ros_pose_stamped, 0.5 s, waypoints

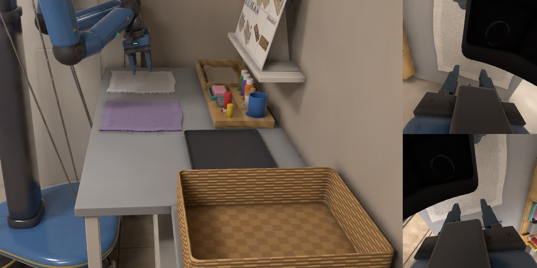R 340 92 72, 18 0 -98, 98 0 18, 49. L 341 216 72, 18 0 -98, -98 1 -18, 48. Base. Camera 370 -1665 624, 11 90 -42, 99 -10 4
right_pose: {position: {x: 0.3403, y: 0.0917, z: 0.0724}, orientation: {x: 0.705, y: 0.704, z: 0.063, w: 0.065}}
right_gripper: {position: 0.0490}
left_pose: {position: {x: 0.3409, y: 0.2162, z: 0.0723}, orientation: {x: -0.702, y: 0.706, z: -0.063, w: 0.066}}
left_gripper: {position: 0.0482}
base: {forward: 0.0000, left: 0.0000, turn_left: 0.000}

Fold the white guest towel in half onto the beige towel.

right_pose: {position: {x: 0.3393, y: 0.0911, z: 0.0183}, orientation: {x: 0.709, y: 0.706, z: -0.001, w: 0.003}}
left_pose: {position: {x: 0.3401, y: 0.2157, z: 0.0172}, orientation: {x: -0.705, y: 0.709, z: 0.001, w: 0.000}}
